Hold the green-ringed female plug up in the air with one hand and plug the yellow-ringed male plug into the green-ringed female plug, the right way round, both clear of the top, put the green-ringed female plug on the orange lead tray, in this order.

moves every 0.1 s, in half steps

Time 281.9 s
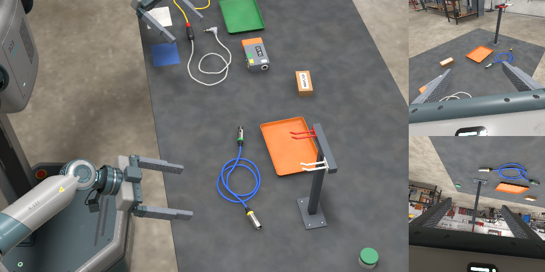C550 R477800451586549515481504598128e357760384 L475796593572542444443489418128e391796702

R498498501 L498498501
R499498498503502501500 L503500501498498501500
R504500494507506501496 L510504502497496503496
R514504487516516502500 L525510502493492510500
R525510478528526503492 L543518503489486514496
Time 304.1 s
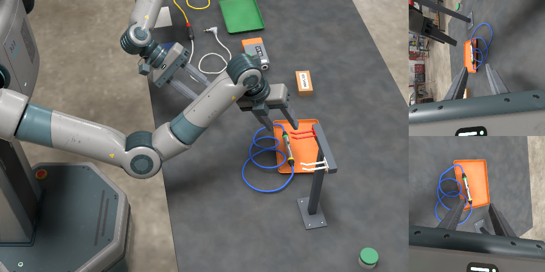C550 R542818515542590510589462474064e446802482 L491817543575558469435575485047e452759646

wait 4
R497498499
hold
hold
R502518505496494500495
R510540513490486502482
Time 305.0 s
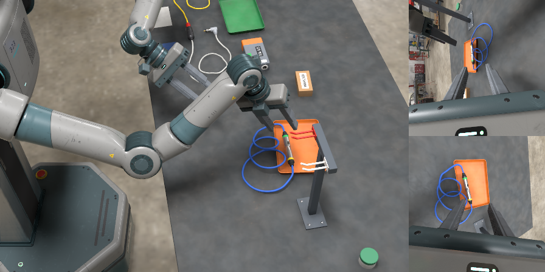C550 R542819515542591509589462475046e446802482 L491817543575558469435575485047e452759646

R521576528480474504500
R529602540472462506490
R531620545468458506500
R529624542469460505500
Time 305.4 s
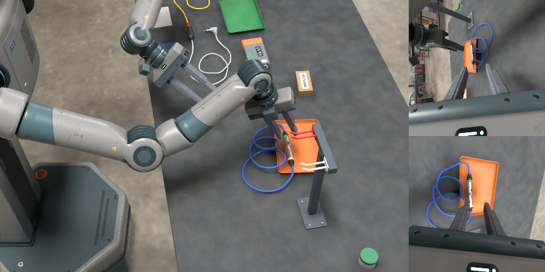C550 R546835521537593504593463498036e447801487 L491817543575558469435575485047e452759646

R521610528479472503500
R512594517487482501500
R505574506
R502556504
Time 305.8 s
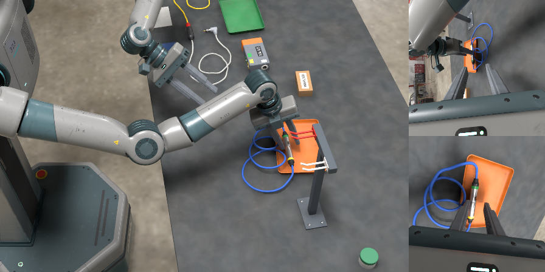C550 R549850524535594500593465510036e447801492 L491817543575558469435575485047e452759646

R503538501
R502524499
hold
R499508498500500500465
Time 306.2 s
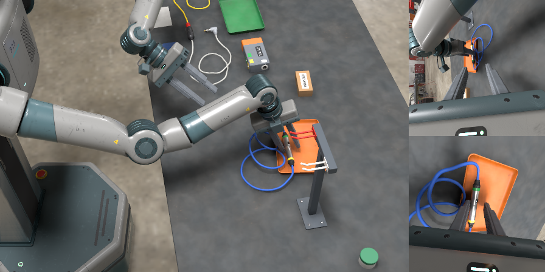C550 R549853524536593500593465511035e447802493 L491817543575558469435575485047e452759646

hold
hold
hold
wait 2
R497492499499502498500
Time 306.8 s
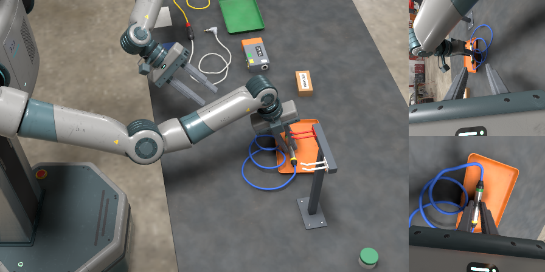C550 R550854524536593500593465510018e447802493 L491817543575558469435575485047e452759646

R499484498499504498500 L497498499
R504480498500512500500
R510480498500522500500
R514486498500532500500
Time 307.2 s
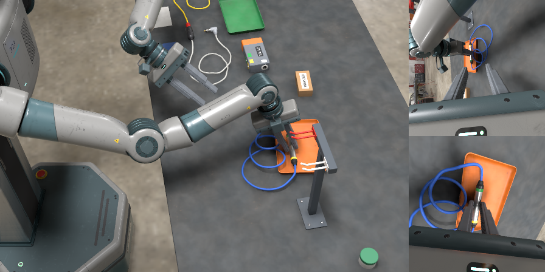C550 R550852523536593498593465506018e447801494 L491817543575558469435575485047e452759646

R517494499499536498500
R514502498499532498500
R512506497499524498500
R505508498500516500500
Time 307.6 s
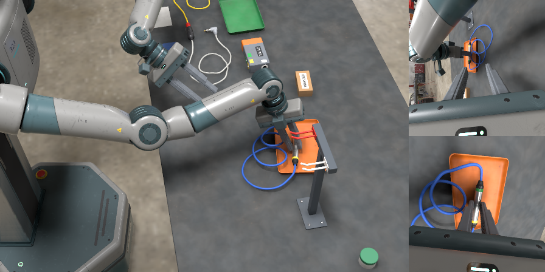C550 R553852523535593492593464490018e449795500 L491817543575558469435575485047e452759646

R501508497
hold
hold
hold
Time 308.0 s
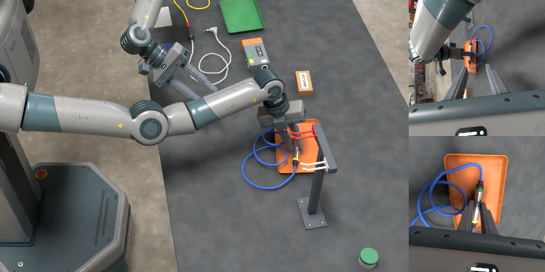C550 R554854523534593491592465486018e450793502 L491817543575558469435575485047e452759646

hold
hold
hold
R495498498
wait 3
R496498500502500499513
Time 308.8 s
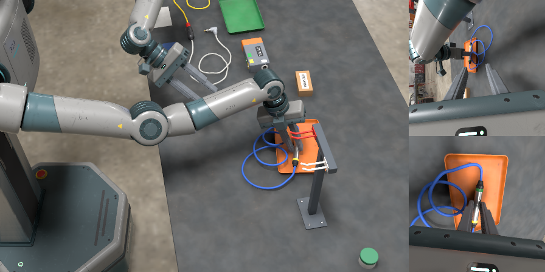C550 R554854523534593491592465486018e450794502 L491817543575558469435575485047e452759646

hold
hold
hold
R495492498
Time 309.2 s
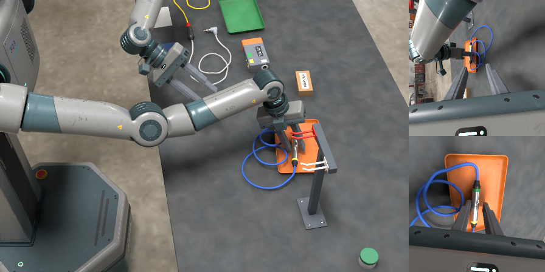C550 R554854523535593491592464486031e449794501 L491817543575558469435575485047e452759646

R493486499
R491472500500500500505
R489456500
R487438501500500500509
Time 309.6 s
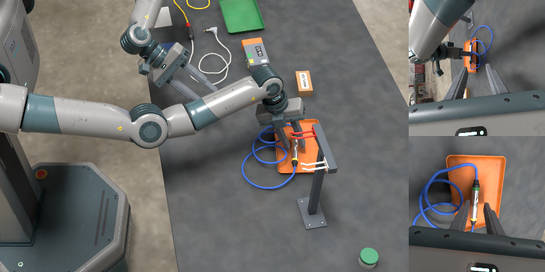C550 R553850523535593491592464486042e449795500 L491817543575558469435575485047e452759646

R484422503
R481404502500500500509
R477386503
R476374504500500500510
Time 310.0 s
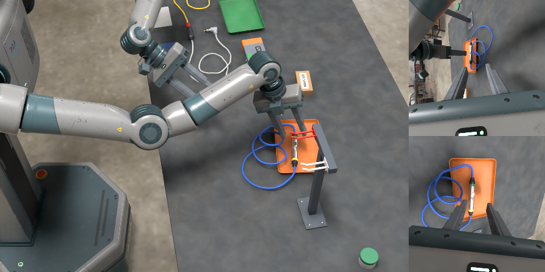C550 R551835524535593491592464486061e450793498 L491817543575558469435575485047e452759646

R474370505
R476382504498500501503
R479406503
R486438502
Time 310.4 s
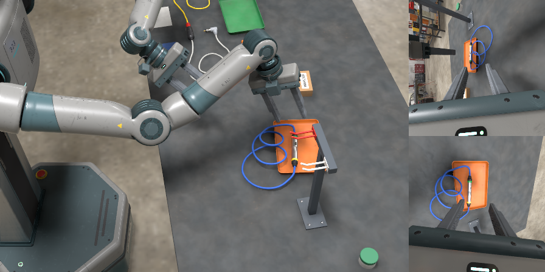C550 R547818525535593491592464486064e452787497 L491817543575558469435575485047e452759646

R490466502
R494484501
hold
hold
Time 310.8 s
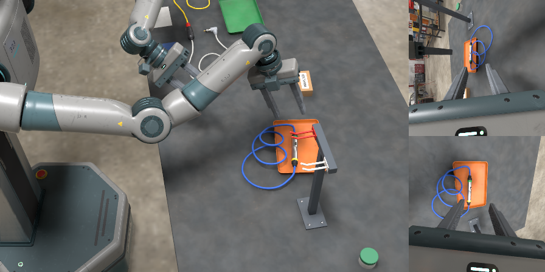C550 R547815525535593491592464486064e453785497 L491817543575558469435575485047e452759646

hold
hold
hold
R499498498
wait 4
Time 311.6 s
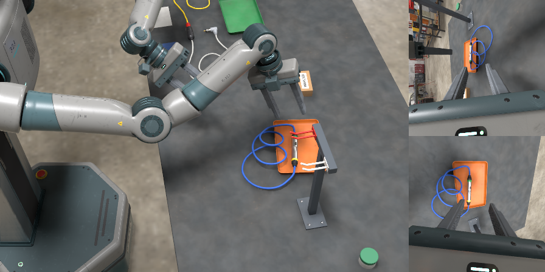C550 R547815525535593491592464486064e453785497 L491817543575558469435575485047e452759646

hold
hold
hold
hold
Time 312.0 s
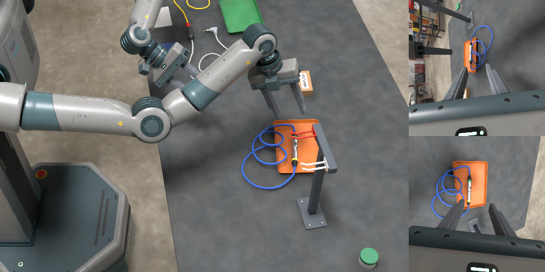C550 R547815525535593491592464486064e453785497 L491817543575558469435575485047e452759646

done
